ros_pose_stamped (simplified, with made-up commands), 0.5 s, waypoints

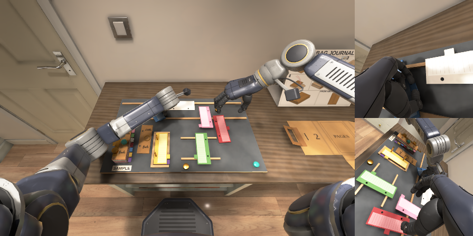R 442 -196 1068, 0 0 -100, 8 100 0, 63, tips 15 8 124, 24 86 125, 6 86 125, -10 40 66, -22 39 60. L 564 77 903, 0 0 -100, -87 -50 0, 6, tips 18 -32 107, 18 -61 108, 6 -45 64, -10 -42 57, -22 -41 52. Base. Head 0 54. Camera 107 -1 1479, 58 0 -81, 0 -100 0
right_pose: {position: {x: 0.4422, y: -0.1959, z: 1.0680}, orientation: {x: 0.040, y: 0.999, z: 0.002, w: 0.000}}
right_gripper: {position: 0.0629}
right_thumb: {thumb_x: 0.0147, thumb_y: 0.0079, thumb_z: 0.1242}
right_index: {index_x: 0.0240, index_y: 0.0857, index_z: 0.1253}
right_middle: {middle_x: 0.0065, middle_y: 0.0859, middle_z: 0.1253}
right_ring: {ring_x: -0.0096, ring_y: 0.0402, ring_z: 0.0657}
right_little: {little_x: -0.0217, little_y: 0.0392, little_z: 0.0597}
left_pose: {position: {x: 0.5643, y: 0.0775, z: 0.9033}, orientation: {x: -0.865, y: 0.501, z: 0.001, w: 0.002}}
left_gripper: {position: 0.0057}
left_thumb: {thumb_x: 0.0178, thumb_y: -0.0319, thumb_z: 0.1067}
left_index: {index_x: 0.0180, index_y: -0.0607, index_z: 0.1083}
left_middle: {middle_x: 0.0065, middle_y: -0.0447, middle_z: 0.0644}
left_ring: {ring_x: -0.0097, ring_y: -0.0423, ring_z: 0.0573}
left_little: {little_x: -0.0218, little_y: -0.0411, little_z: 0.0521}
base: {forward: 0.0000, left: 0.0000, turn_left: 0.000}
head: {pan: -0.001, tilt: 0.944}

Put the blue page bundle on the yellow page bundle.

right_pose: {position: {x: 0.4420, y: -0.1960, z: 1.0681}, orientation: {x: 0.040, y: 0.999, z: 0.002, w: 0.000}}
right_gripper: {position: 0.0628}
right_thumb: {thumb_x: 0.0148, thumb_y: 0.0079, thumb_z: 0.1242}
right_index: {index_x: 0.0235, index_y: 0.0862, index_z: 0.1253}
right_middle: {middle_x: 0.0065, middle_y: 0.0863, middle_z: 0.1253}
right_little: {little_x: -0.0215, little_y: 0.0392, little_z: 0.0598}
left_pose: {position: {x: 0.5643, y: 0.0778, z: 0.9126}, orientation: {x: -0.867, y: 0.498, z: 0.002, w: 0.002}}
left_gripper: {position: 0.0201}
left_thumb: {thumb_x: 0.0168, thumb_y: -0.0222, thumb_z: 0.1066}
left_index: {index_x: 0.0170, index_y: -0.0715, index_z: 0.1073}
left_middle: {middle_x: 0.0065, middle_y: -0.0441, middle_z: 0.0703}
left_ring: {ring_x: -0.0096, ring_y: -0.0412, ring_z: 0.0602}
left_little: {little_x: -0.0218, little_y: -0.0406, little_z: 0.0551}
base: {forward: 0.0001, left: 0.0001, turn_left: 0.000}
